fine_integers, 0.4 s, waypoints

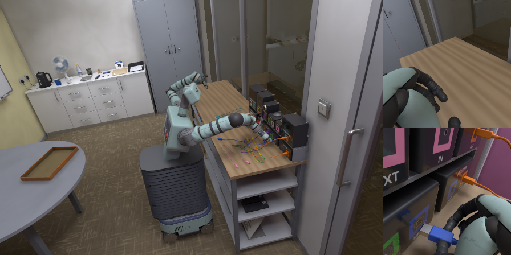R 681 -213 28, 52 7 -85, 11 -99 -1, 5, tips 14 26 91, 16 49 92, 6 39 51. L 423 482 242, 52 -5 -85, -10 -100 0, 15, tips 14 -20 91, 14 -59 92, 6 -36 62. Base. Camera 15 -1529 1013, 9 87 -49, 98 -18 -13
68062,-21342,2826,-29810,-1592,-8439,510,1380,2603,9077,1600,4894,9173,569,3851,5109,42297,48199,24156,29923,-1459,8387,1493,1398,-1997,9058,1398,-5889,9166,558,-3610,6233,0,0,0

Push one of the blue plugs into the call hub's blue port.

68517,-21519,2948,-30176,153,-8943,0,1576,4108,8286,1845,3284,8081,569,3754,5208,42301,48229,24140,29931,-1462,8389,1495,1407,-1987,9060,1398,-5991,9159,560,-3618,6171,1,-16,-3
